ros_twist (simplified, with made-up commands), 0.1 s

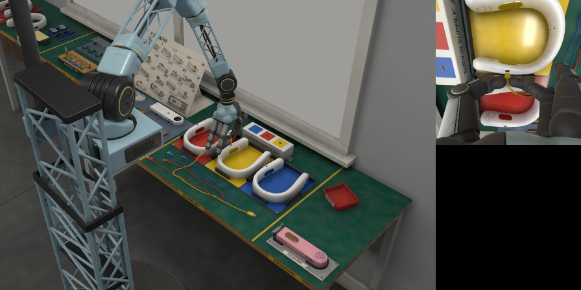R 648 54 89, 2 -10 -99, -100 -3 -1, 4, tips 0 -16 158, 30 100 175, 0 11 161, -30 103 173. Base. Camera -637 -1230 1489, 54 57 -62, 73 -68 0

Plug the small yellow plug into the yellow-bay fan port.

twist: {linear: {x: 0.007, y: -0.013, z: -0.004}, angular: {x: 0.09, y: 0.03, z: -0.01}}
gripper: {position: 0.000}
thumb: {thumb_x: 0.000, thumb_y: 0.000, thumb_z: 0.000}
index: {index_x: 0.000, index_y: 0.000, index_z: 0.000}
middle: {middle_x: 0.000, middle_y: 0.000, middle_z: 0.000}
ring: {ring_x: 0.000, ring_y: 0.000, ring_z: 0.000}
cmd_vel: {linear: {x: 0.000, y: 0.000}, angular: {z: 0.00}}
